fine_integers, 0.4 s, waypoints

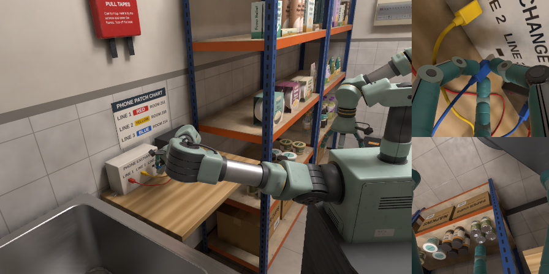R 313 -9 115, 0 0 -100, 0 100 0, 142, tips 0 -82 147, 71 41 147, -71 41 147. L 357 712 61, 40 57 -72, 41 58 70, 15, tips 0 21 146, 13 -3 143, -13 -3 143. Base. Camera -623 483 600, 92 3 -39, 1 -100 -6
31325,-868,11474,-8,-31413,27,14210,0,-8182,14668,7069,4079,14675,-7069,4080,14674,35658,71187,6095,8187,25923,10577,1528,0,2084,14648,1262,-252,14275,-1296,-258,14317,0,0,0

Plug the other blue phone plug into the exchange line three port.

31333,-864,11468,-8,-31422,16,14210,0,-8180,14669,7068,4079,14675,-7068,4079,14675,36310,72019,6357,8505,25977,9760,0,0,2061,14674,-118,-94,13591,108,-107,13661,0,1,0
